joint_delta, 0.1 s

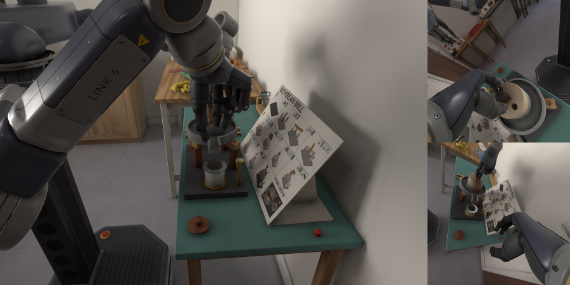R joints 69 86 -47 85 107 -102 -32, 441 -327 1100, 0 1 -100, 55 83 0, 38, tips 15 20 125, 24 73 126, 6 73 125, -10 40 66, -21 39 59. L joints 34 91 -76 79 121 -87 -62, 463 77 1000, 0 1 -100, 33 95 1, 36, tips 15 -22 124, 25 -72 125, 6 -73 125, -10 -42 57, -22 -41 51. Torso joints 517. Base. Camera 414 -720 1301, 6 86 -51, 100 -7 -1

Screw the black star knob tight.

R499503501497501499500501t500499500r500500500l499500499 L589534473638436673779501t500501500i499500500m500501500r500501505l501501504 T498 B500500500
